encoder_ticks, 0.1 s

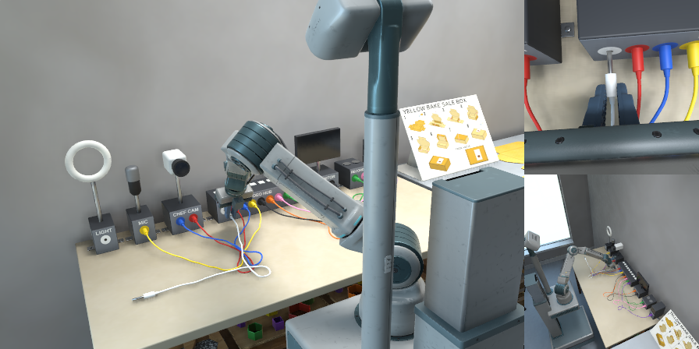R joints -53 49 -56 97 65 33 -33, 685 152 56, 50 2 -87, 2 -100 0, 13. Torso joints 420. Base. Camera -633 593 703, 86 -37 -35, -41 -91 -6
1444,2607,1414,3153,2787,2422,1671,13,420,0,0,2048

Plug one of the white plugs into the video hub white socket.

1456,2619,1415,3129,2783,2431,1681,0,420,0,0,2048
